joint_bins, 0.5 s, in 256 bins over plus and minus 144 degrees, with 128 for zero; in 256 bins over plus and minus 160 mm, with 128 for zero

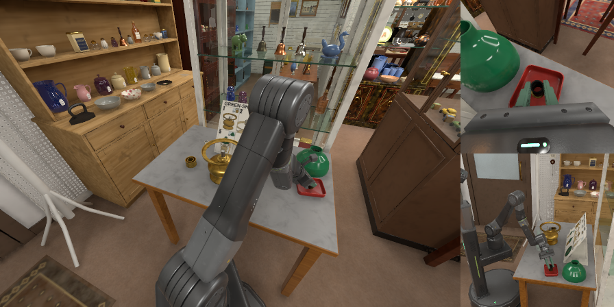R joints 62 47 102 -113 27 -40, 283 -571 47, -9 -73 -67, -99 12 0, 25. Torso joints 330. Camera -89 -33 643, 73 -28 -62, -36 -93 0

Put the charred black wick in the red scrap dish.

128 129 128 126 128 130 33 128
